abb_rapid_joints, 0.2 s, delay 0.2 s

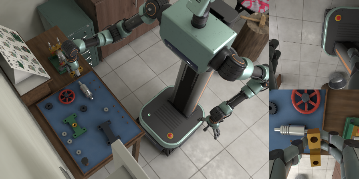R joints 25 30 91 28 -111 88, 533 -417 965, 9 -3 -100, 4 -100 4, 15, tips 0 -17 144, 12 15 146, -12 16 146. L joints -57 21 118 13 -60 101, 92 310 714, 0 0 -100, 0 -100 0, 126, tips 0 75 145, 12 -74 147, -12 -74 147. Torso joints 772. Base. Camera 882 443 2446, -32 -33 -89, -74 67 2
T_ROB_R: MoveAbsJ [25.2,29.9,91.2,28.1,-110.9,87.6], vmax, fine, tool0;
T_ROB_R: g_MoveTo 15.4;
T_ROB_R: Set_thumb [0.0,-16.8,144.1];
T_ROB_R: Set_index [11.5,15.3,145.9];
T_ROB_R: Set_middle [-11.5,16.3,146.4];
T_ROB_L: MoveAbsJ [-56.6,21.3,117.6,13.4,-59.9,101.2], vmax, fine, tool0;
T_ROB_L: g_MoveTo 126.1;
T_ROB_L: Set_thumb [0.0,75.1,145.4];
T_ROB_L: Set_index [11.5,-74.1,146.5];
T_ROB_L: Set_middle [-11.5,-74.1,146.5];
Set_torso [771.9];
Set_base [0.0,0.0,0.0];

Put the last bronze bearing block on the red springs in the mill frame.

T_ROB_R: MoveAbsJ [33.8,42.4,75.7,36.5,-112.3,82.1], vmax, fine, tool0;
T_ROB_R: g_MoveTo 1.0;
T_ROB_R: Set_thumb [0.0,5.4,133.3];
T_ROB_R: Set_index [11.5,-2.2,139.0];
T_ROB_R: Set_middle [-11.5,-2.5,138.7];
